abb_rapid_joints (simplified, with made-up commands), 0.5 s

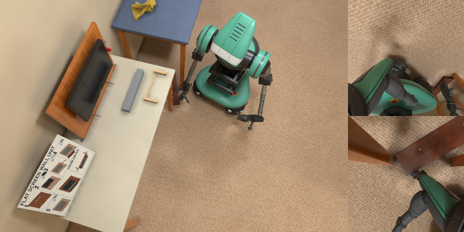R joints 16 12 -11 46 36 -17 98, 351 -244 110, 47 61 -64, -16 -65 -74, 96, tips 15 -36 107, 21 130 107, 4 130 108, -12 131 104, -31 125 83. L joints 2 14 19 80 54 -84 56, 271 263 280, -6 -96 -27, 10 -27 96, 96, tips 15 12 123, 21 -106 124, 4 -106 125, -13 -106 122, -28 -104 102. Torso joints 18. Base. Camera 1220 232 2302, -29 -21 -93, -54 84 -2
T_ROB_R: MoveAbsJ [16.4,12.0,-11.2,46.3,35.8,-17.0,98.1], v10, fine, tool0;
T_ROB_R: g_MoveTo 96.0;
T_ROB_R: Set_thumb [15.3,-36.4,106.8];
T_ROB_R: Set_index [21.1,129.6,107.2];
T_ROB_R: Set_middle [4.2,130.2,108.3];
T_ROB_R: Set_ring [-12.4,131.0,104.4];
T_ROB_R: Set_little [-30.9,125.1,83.1];
T_ROB_L: MoveAbsJ [1.6,13.7,19.4,80.1,54.4,-84.4,55.8], v10, fine, tool0;
T_ROB_L: g_MoveTo 96.0;
T_ROB_L: Set_thumb [15.3,12.1,123.0];
T_ROB_L: Set_index [21.0,-105.8,124.2];
T_ROB_L: Set_middle [3.9,-106.3,125.3];
T_ROB_L: Set_ring [-12.7,-106.4,121.5];
T_ROB_L: Set_little [-28.4,-104.5,102.2];
Set_torso [17.6];
Set_base [0.0,0.0,0.0];

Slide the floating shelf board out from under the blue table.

T_ROB_R: MoveAbsJ [16.4,12.0,-11.2,46.3,35.9,-17.0,98.1], v100, fine, tool0;
T_ROB_R: Set_thumb [15.7,-36.6,106.8];
T_ROB_R: Set_index [21.3,129.8,106.4];
T_ROB_R: Set_middle [3.9,130.3,108.4];
T_ROB_R: Set_ring [-12.1,131.3,104.4];
T_ROB_R: Set_little [-31.0,125.3,83.2];
T_ROB_L: MoveAbsJ [1.6,13.7,19.4,80.1,54.3,-84.4,55.8], v300, fine, tool0;
T_ROB_L: Set_thumb [15.6,12.6,123.3];
T_ROB_L: Set_index [21.0,-105.4,124.4];
T_ROB_L: Set_middle [4.0,-106.3,125.3];
T_ROB_L: Set_ring [-12.6,-105.8,121.5];
T_ROB_L: Set_little [-28.4,-104.6,102.3];
Set_base [78.5,28.0,-9.8];
